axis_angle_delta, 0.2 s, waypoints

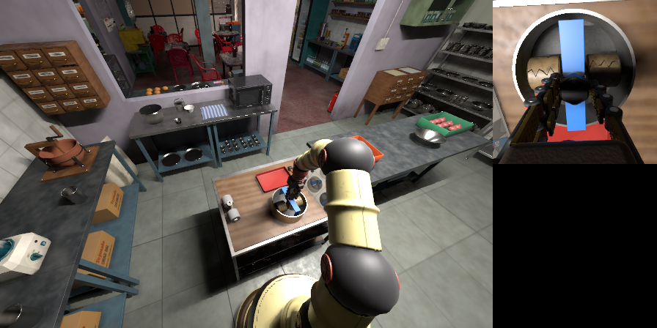R 601 -99 169, -1 0 -100, -30 95 1, 41. Base. Camera 60 188 1026, 69 -2 -72, -3 -100 0

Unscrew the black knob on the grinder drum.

position: 0.0 -0.1 0.0; rotation: -0.06 -0.73 0.68 0.4; gripper: 3.2
base: 0.0 0.0 0.0
